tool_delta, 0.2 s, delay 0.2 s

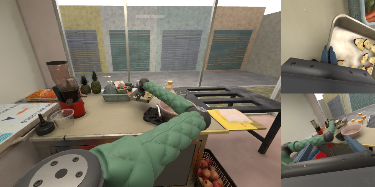R 550 175 237, -68 7 73, 73 21 65, 110. L -35 460 965, -30 89 35, 39 -22 89, 3. Camera 1392, 0 38 92, 100 1 0

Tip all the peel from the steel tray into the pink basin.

R500500500500500500500 L500501501498500499497
